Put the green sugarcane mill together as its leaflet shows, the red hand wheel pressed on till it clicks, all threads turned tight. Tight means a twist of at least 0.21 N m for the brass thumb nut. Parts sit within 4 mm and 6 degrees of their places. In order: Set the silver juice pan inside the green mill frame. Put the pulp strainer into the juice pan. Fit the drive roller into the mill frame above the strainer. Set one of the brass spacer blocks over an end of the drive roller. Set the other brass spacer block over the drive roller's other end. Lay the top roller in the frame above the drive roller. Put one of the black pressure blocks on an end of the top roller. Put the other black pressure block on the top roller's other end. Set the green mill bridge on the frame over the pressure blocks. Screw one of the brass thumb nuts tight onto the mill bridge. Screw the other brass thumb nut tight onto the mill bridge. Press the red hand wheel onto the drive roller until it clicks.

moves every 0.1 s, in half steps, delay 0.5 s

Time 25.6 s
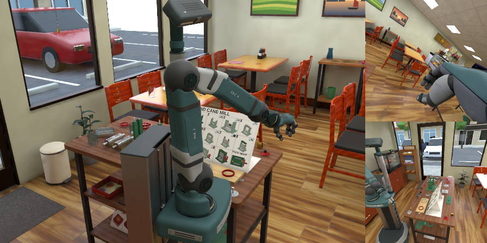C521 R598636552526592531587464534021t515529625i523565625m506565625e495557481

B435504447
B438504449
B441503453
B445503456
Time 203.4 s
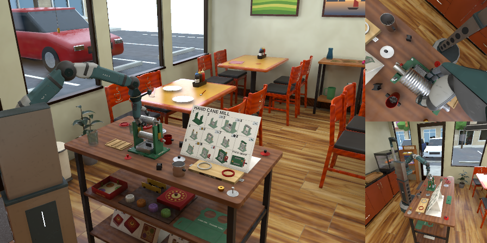C521 R446673699543573553459568440038t515523624i524576626m506576626e362588644

R498526498
R497518496
R497510496
R497504496
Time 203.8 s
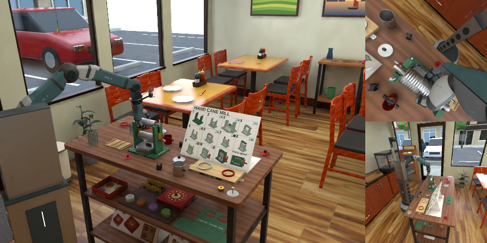C521 R446679699541574553459567438038t515523624i524576626m506576626e364591646

hold
R498502498
hold
hold
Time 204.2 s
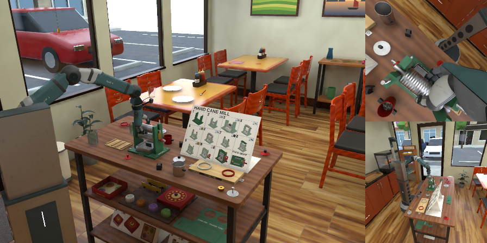C521 R446686699541574553459567438038t515523624i524576626m506576626e365593647

R498492498500500500500
hold
hold
hold
R496492497
